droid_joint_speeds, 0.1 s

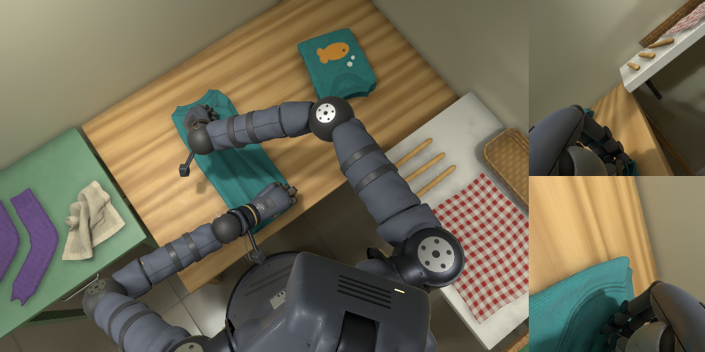R joints 84 1 -114 69 52 -66 48, 622 4 834, 7 -49 -87, 89 43 -17, 0, tips 16 50 120, 24 57 126, 3 55 125, -13 49 122, -28 51 110. L joints 47 32 -93 114 35 -16 12, 332 -105 823, 7 -49 -87, -12 86 -50, 0, tips 12 -49 120, 20 -54 126, 2 -57 126, -13 -48 122, -27 -50 110. Torso joints 694. Base. Camera 145 68 1990, 23 -12 -96, -43 -90 0

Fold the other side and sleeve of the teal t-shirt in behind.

[0.00, 0.00, 0.00, 0.00, 0.00, 0.00, 0.00, 1.00, -0.004, -0.027, 0.024, 0.007, 0.018, 0.015, 0.000, 0.000, 0.000, 0.000, 0.000, 0.000, 0.000, 0.000, 0.000, 0.09, -0.04, 0.00, 0.08, 0.03, -0.29, 0.05, 1.00, -0.001, 0.030, 0.026, -0.007, -0.017, 0.012, 0.006, -0.013, 0.007, 0.000, 0.000, 0.000, 0.000, 0.000, 0.000, 0.000, 0.000, 0.000, 0.00]
